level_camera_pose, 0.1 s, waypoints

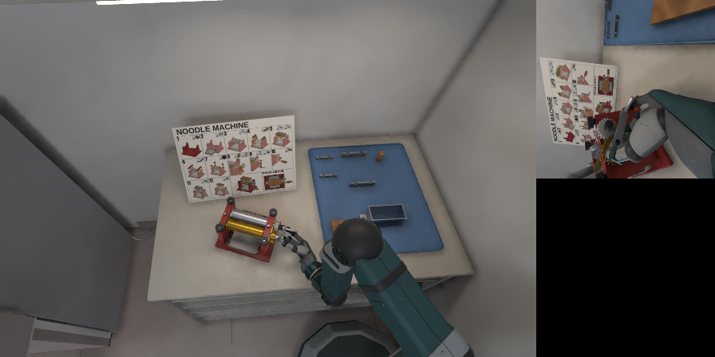R 51 926 353, -84 -28 47, 15 71 68, 43, tips 15 9 125, 23 99 125, 4 34 118. Base. Camera 1012, 0 85 53, 100 0 0
R513732338416472547515571568043t500500500i500500500m500500500 B500500500

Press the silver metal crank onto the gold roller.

R510732339416473547514573567029t503526496i498472501m500500501
